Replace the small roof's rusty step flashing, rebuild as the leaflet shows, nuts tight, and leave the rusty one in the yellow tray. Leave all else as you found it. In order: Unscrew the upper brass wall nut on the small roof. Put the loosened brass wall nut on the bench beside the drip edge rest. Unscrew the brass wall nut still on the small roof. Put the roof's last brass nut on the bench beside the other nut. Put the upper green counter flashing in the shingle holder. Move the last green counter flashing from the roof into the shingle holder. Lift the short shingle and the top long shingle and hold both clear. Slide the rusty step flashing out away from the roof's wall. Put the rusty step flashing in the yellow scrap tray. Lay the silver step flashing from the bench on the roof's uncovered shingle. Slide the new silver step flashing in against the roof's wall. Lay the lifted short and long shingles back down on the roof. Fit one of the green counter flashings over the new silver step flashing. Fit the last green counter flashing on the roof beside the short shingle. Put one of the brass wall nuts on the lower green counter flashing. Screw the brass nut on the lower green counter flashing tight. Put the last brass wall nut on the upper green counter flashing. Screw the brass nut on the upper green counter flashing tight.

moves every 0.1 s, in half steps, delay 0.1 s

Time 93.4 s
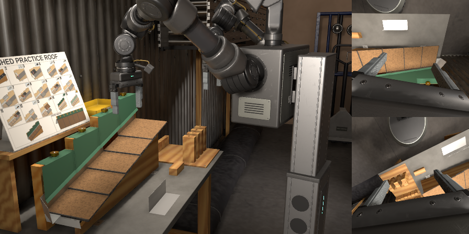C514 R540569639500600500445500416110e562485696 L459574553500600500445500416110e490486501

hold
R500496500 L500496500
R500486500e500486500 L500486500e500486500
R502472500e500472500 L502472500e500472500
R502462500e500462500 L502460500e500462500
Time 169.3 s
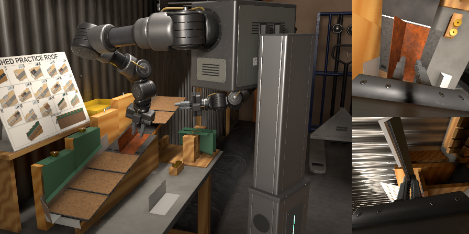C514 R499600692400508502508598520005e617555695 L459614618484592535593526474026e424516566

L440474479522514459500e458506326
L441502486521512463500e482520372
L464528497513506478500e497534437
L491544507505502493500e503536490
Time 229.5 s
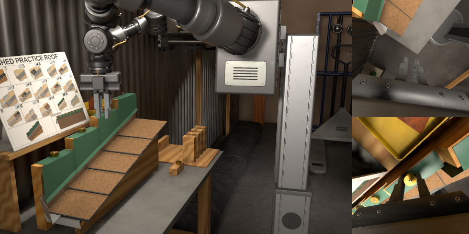C514 R425592625500600500574500568028e480497643 L447570508500600500600500501014e459479453

R498500500500538500500
R498500500500548500500
R498500500500550500500
R498500500500550500500
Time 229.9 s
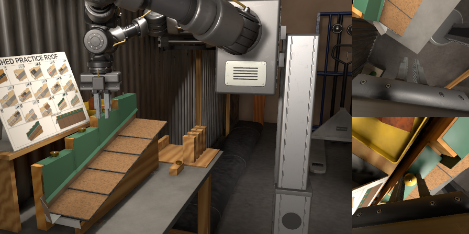C514 R425592625500600500589500545028e480499643 L447570508500600500600500501014e459479453

R498500500500550500500
R500500500500552500500
R500500500500552500500
R500500500500550500500
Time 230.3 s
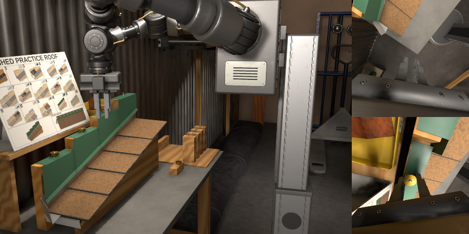C514 R425592625500600500600500509028e480502644 L447570508500600500600500501014e459479453

R500500500500550500500
R500500500500550500500
R500500500500550500500e501502496
R500500500500550500500
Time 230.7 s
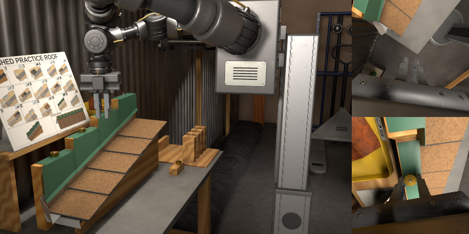C514 R424592625500600500596500471028e480504644 L447570508500600500600500501014e459479453

R500500500500550500500e501498496
R500500500500550500500
R500500500500550500500e501498496
R500500500500550500500
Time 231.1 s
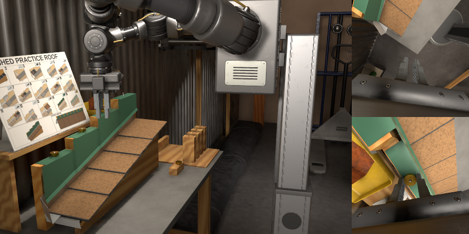C514 R424592625500600500578500437028e480504644 L447570508500600500600500501014e459479453

R500500500500496500500
hold
hold
hold
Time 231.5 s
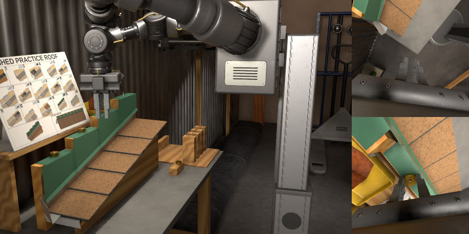C514 R424592625500600500576500435027e480504643 L447570508500600500600500501014e459479453

hold
R502500500500514500500
R502498500500526500500
R502498500500520500500
hold
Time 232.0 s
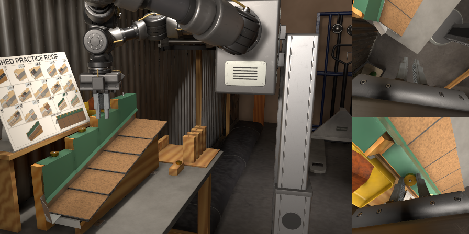C514 R424592625500600500571500429027e480504644 L447570508500600500600500501014e459479453

hold
R502498500500504500513
hold
hold
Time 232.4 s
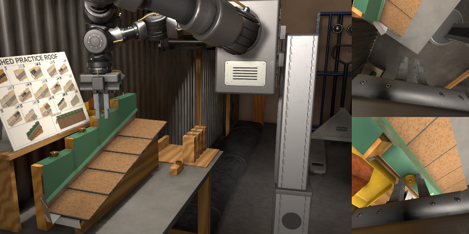C514 R424592625500600500569500428028e480504644 L447570508500600500600500501014e459479453

hold
R502498500
R500488500
R502474500e503470506
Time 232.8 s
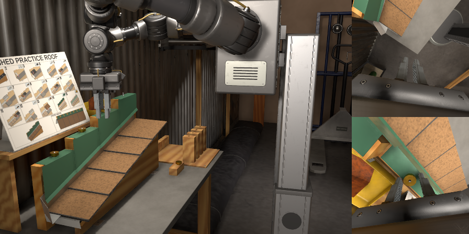C514 R425591625500600500568500427040e480504644 L447570508500600500600500501014e459479453

R521456495500494500500e511450524
R548446493500486500500e521444549
R580452503500480500500e536438576
R608470521500476500500e547446594
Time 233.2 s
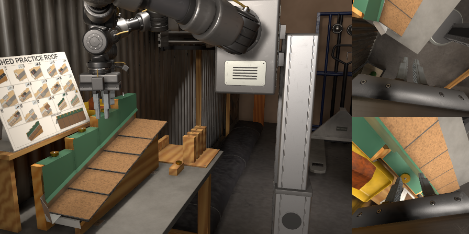C514 R429583624500600500571500430040e482495649 L447570508500600500600500501014e459479453

R620490539500478500500e556466603
R618502549498480498500e559486599
R618506553498480498500e562492592
R616508551500480498500
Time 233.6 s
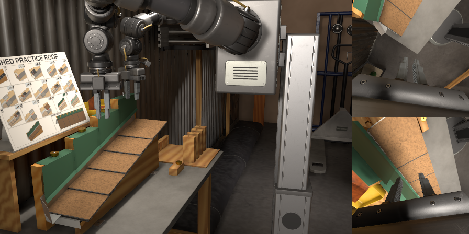C514 R457579633499600500583501444040e494487671 L447570509500600500600500501014e459479453

R620512551500482498500
R616516549500482498500
R614530548500482498500
R611546544500484498500
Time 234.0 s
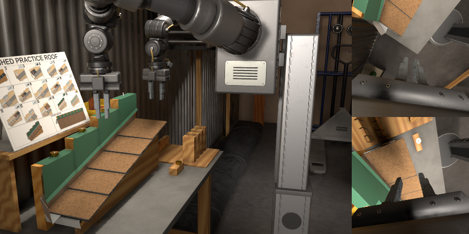C514 R482582643499600501590501456040e509488689 L447570508500600500600500501014e459479453

R598568534500488498500
R582588524500490500500
R561606511
R542616502
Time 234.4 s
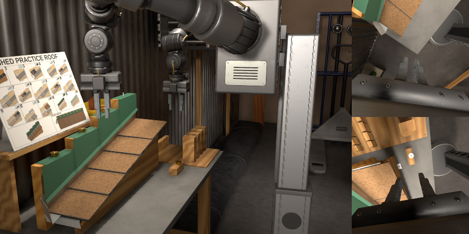C514 R502599650499600500593501464040e520499699 L447570509500600500600500501014e459479453

R528622500500498498500
R518626499e501592494
R508624501e504588488
R497620504e504582484
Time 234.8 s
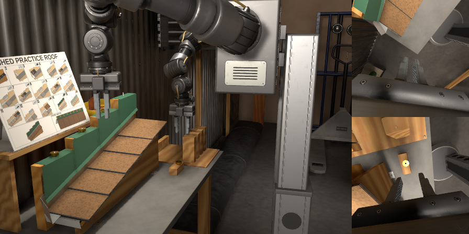C514 R508626650501600500594500466040e521521700 L447570508500600500600500501014e459479453

R491606505e503570482
R488588502e501558482
R490562503e500538486
R494536501
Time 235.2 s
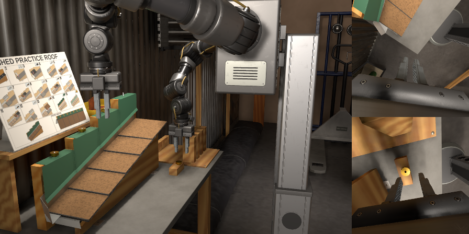C514 R506648650501600501594500465040e521537696 L447570509500600500600500501014e459479453

R498516500
hold
hold
R495506503
R491518507
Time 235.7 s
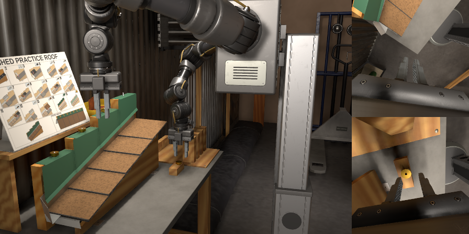C514 R506651650500600500594500465040e521540694 L447570508500600500600500501014e459479453

R489532507500502502500
R487542506
R491536505
R498524502
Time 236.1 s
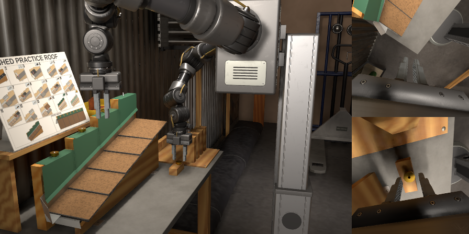C514 R503658652499600500593501465040e521544692 L447570508500600500600500501014e459479453

R500512498
hold
R500500500
hold
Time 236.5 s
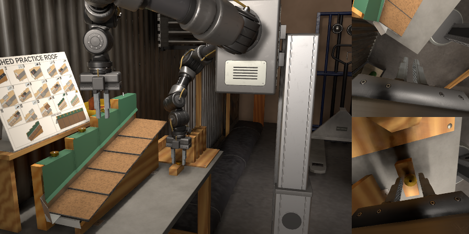C514 R503661652499600500593501465040e521546691 L447570508500600500600500501014e459479453

R500500500500500500460
hold
hold
hold
hold
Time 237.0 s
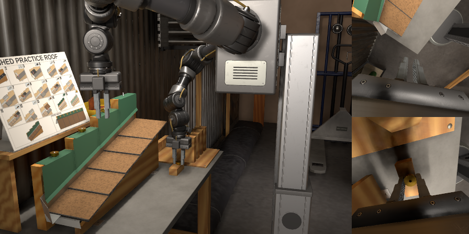C514 R503661652499600500593501465027e521546691 L447570508500600500600500501014e459479453

hold
R500496500
R500486500
R502472500
R506446499e497462518
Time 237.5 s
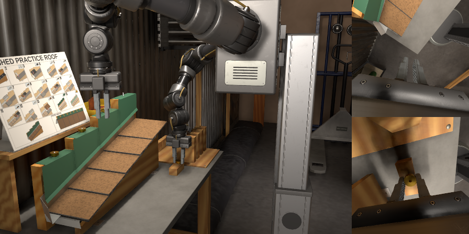C514 R503659652499600500594501465027e521545692 L447570508500600500600500501014e459479453

R513420496
R517396492498500498500
R521380491
R515372492500496498500e497416520
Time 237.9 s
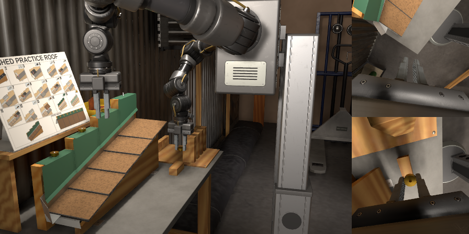C514 R506640651499600500593501464027e522535697 L447570508500600500600500501014e459479453

R507372493500492498500e489410509
R491376493500488498500e487410504
R477376493500484498500e486408496
R464378495500478498500e485406490
